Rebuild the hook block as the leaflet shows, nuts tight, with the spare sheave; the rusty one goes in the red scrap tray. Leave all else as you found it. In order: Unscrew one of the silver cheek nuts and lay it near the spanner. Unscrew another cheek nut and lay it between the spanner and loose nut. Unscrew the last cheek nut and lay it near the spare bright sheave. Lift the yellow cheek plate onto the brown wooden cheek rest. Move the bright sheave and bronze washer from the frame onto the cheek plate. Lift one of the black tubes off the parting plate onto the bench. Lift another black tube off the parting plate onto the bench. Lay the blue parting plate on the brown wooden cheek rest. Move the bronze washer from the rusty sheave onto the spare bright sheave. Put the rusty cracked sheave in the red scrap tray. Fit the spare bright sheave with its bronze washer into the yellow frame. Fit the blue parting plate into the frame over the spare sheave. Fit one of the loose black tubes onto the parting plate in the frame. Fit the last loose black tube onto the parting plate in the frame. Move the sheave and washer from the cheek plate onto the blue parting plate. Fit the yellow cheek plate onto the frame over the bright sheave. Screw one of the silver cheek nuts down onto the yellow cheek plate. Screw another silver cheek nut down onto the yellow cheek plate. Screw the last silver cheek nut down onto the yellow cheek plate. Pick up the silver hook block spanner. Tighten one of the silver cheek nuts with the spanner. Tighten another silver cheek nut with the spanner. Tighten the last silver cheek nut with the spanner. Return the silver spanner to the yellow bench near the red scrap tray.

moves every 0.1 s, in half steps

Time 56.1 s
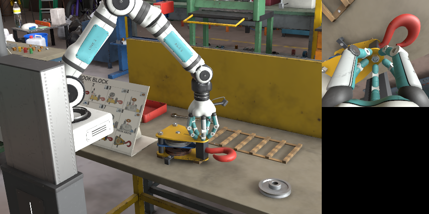C521 R532680641500600500437500423037t500474646i525492646m516521647r484522647l475492647e461546625

R497498498500604500500
R497498498500578500500
R498498499500536500500
hold
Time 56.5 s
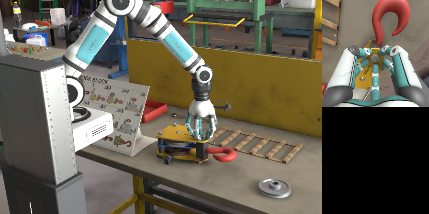C521 R531680641500600500409500458037t500474646i525492646m516521647r484522647l475492647e461546625

hold
R498500499t500502500i499500500m499499500r501498500l503501500
R498502499501496498500t500505500i495501500m497496500r503496500l505502500
R498502499501488498500t500509500i492503500m495493500r505493500l505502500
R498500499500478500500t500505500i496501500m497496500r503496500l506502499
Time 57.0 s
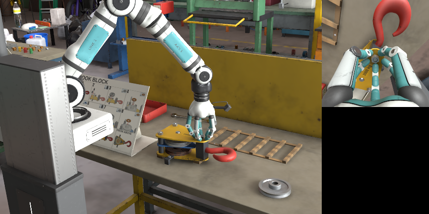C521 R532681641500600500411500454029t500479647i521493647m514518647r486519647l478493647e461546625

R498500499500446500500t500505500i495502500m497496500r503496500l506502500
R498500499500414500500t500501499i498501499m498498499r502498499l503501499
R498498499500398500500t500506497i491503496m495493496r505493496l508503496
R497498498500394500500t500511495i485505492m491488492r509487492l514505492
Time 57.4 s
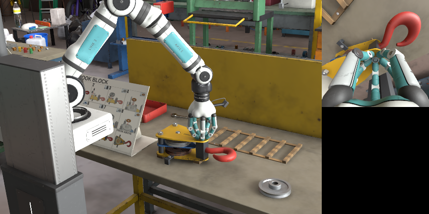C521 R532681642500600500448500414019t500482646i517495646m510514646r490514646l484494646e462546625

R497498498500394500500t500513493i483505490m490486490r510486490l516506490
R497498498500394500500t500512494m491487492r509488492
R498498499500394500500i485503491l513504492
R498496499500394500500i484502491m492488492
